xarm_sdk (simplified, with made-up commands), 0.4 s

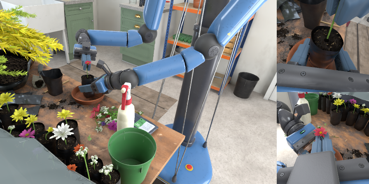R 455 -310 151, 60 76 -25, 80 -57 18, 5. L 462 -312 59, 20 -89 -41, -98 -22 0, 56. Camera 950 281 518, -70 -46 -54, -58 81 7
right.set_servo_cartesian([455.1, -309.8, 150.9, 144.1, -72.1, 89.2])
right.set_gripper_position(49)
left.set_servo_cartesian([461.6, -312.5, 58.8, 179.9, -66.0, -77.3])
left.set_gripper_position(505)

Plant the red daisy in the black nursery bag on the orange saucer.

right.set_servo_cartesian([456.1, -309.8, 129.0, 144.3, -72.1, 88.9])
right.set_gripper_position(62)
left.set_servo_cartesian([461.7, -312.7, 58.5, 179.8, -65.9, -77.2])
left.set_gripper_position(499)
